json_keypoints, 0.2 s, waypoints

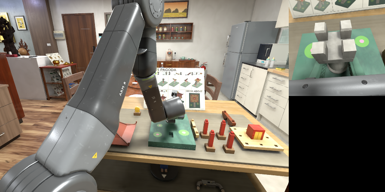R 611 -242 928, 81 -2 -59, -2 -100 0, 39. Base. Camera -97 -183 1299, 93 11 -34, 11 -99 0
{"arm": {"points": [514.7, -239.3, 999.2, 612.1, -212.1, 928.2, 610.9, -271.0, 928.4]}, "base": [0.0, 0.0, 0.000]}

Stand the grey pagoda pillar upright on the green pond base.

{"arm": {"points": [515.0, -239.5, 999.4, 612.4, -207.3, 928.2, 610.9, -276.2, 928.5]}, "base": [0.0, -0.1, 0.000]}
